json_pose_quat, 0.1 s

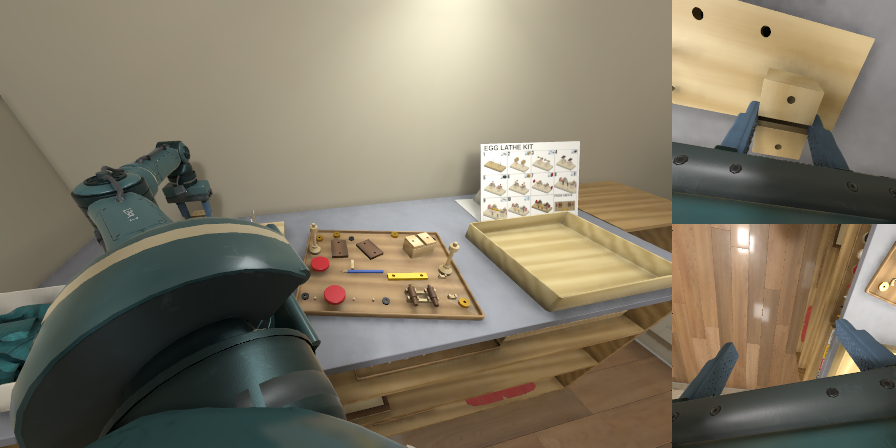R 479 -95 334, 0 0 -100, 0 100 0, 110. L 35 815 106, 0 -1 -100, -93 37 0, 52. Base. Head 57 34. Camera 77 74 497, 45 69 -57, 84 -54 0
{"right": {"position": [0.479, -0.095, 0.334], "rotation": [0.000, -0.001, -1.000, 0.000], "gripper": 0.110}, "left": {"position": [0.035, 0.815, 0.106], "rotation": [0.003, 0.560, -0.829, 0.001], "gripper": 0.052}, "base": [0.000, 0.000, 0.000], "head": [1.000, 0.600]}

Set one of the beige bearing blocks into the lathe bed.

{"left": {"position": [0.035, 0.815, 0.101], "gripper": 0.042}}
